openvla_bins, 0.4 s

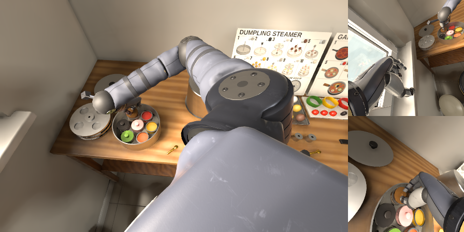R -192 -27 711, 0 53 85, 33 -80 50, 5, tips 15 32 124, 16 59 125, 7 45 63, -10 42 56, -22 42 51. L -453 210 191, 0 53 85, 28 81 -51, 40, tips 15 -9 124, 15 -84 126, 6 -44 74, -10 -40 66, -21 -39 59. Base. Head -56 58. Camera 1529, 0 -53 -85

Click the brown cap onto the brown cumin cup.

129 129 131 128 128 128 0 128 128 128 128 128 128 128 128 128 128 128 128 128 128 128 128 128 128 128 128 128 105 128 128 128 128 128 128 128 128 128 128 128 128 128 128 128 128 128 128 128 128
